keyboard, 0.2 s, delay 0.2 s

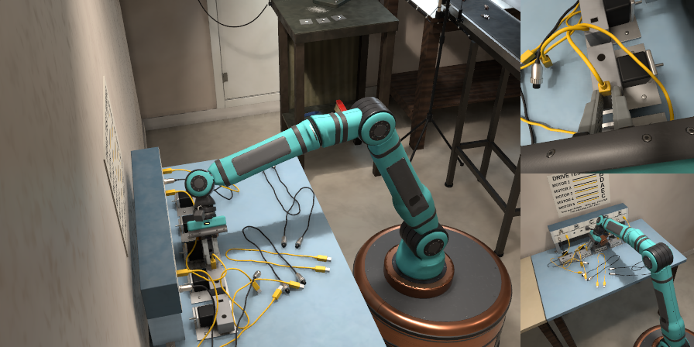R -190 1221 1249, 14 77 -62, -98 1 -21, 14. Base. Camera 1283, -2 59 81, 100 4 0

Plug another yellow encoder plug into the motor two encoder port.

> z18
